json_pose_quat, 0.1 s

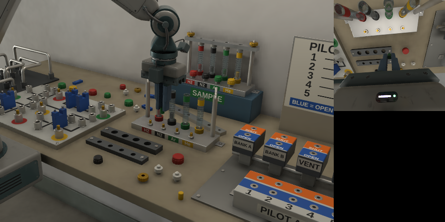R 409 -342 981, 0 0 -100, 0 -100 0, 11. Base. Camera -357 -849 1369, 77 49 -40, 55 -83 3
{"arm": {"position": [0.409, -0.342, 0.981], "rotation": [0.001, -1.000, -0.002, 0.001], "gripper": 0.011}, "base": [0.000, 0.000, 0.000]}

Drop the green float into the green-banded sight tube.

{"arm": {"position": [0.465, -0.346, 1.002], "rotation": [0.001, -1.000, -0.002, -0.001], "gripper": 0.008}}
